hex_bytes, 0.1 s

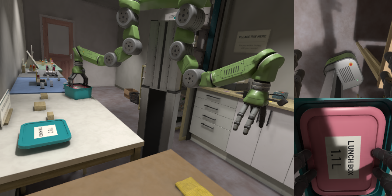R -517 264 1246, -2 100 1, -65 0 -76, 98, tips 18 -58 147, 18 56 146, -18 59 147, -18 -54 146. L 435 223 595, -1 100 1, -81 0 -59, 126, tips 18 74 147, 18 -74 147, -18 -74 147, -18 74 147. Base. Camera 357, 3 24 97, 99 -10 0

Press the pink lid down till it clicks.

7FA8067FE8008008002BA80080080080080F7FC8008008008007EE7FE7FB8037FD800800800000800800800800800800800800800800800800800800800
